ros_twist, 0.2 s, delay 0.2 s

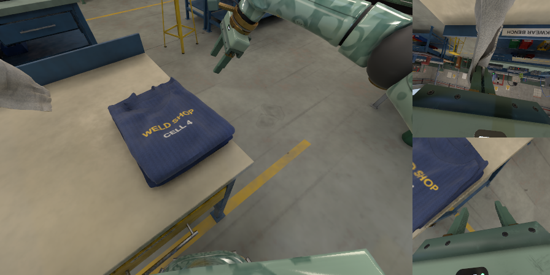R 682 -89 975, 22 43 -87, 97 2 26, 60. L 571 467 1171, 83 15 -53, -17 99 1, 3. Base. Head -6 54. Camera 183 -7 1260, 58 -6 -81, -10 -100 0

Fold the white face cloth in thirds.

right_twist: {linear: {x: 0.000, y: 0.000, z: 0.000}, angular: {x: 0.00, y: 0.00, z: 0.00}}
right_gripper: {position: 0.060}
left_twist: {linear: {x: -0.119, y: 0.021, z: 0.085}, angular: {x: -0.01, y: -0.05, z: 0.02}}
left_gripper: {position: 0.001}
cmd_vel: {linear: {x: 0.000, y: 0.000}, angular: {z: 0.00}}
head: {pan: 0.00, tilt: 0.00}
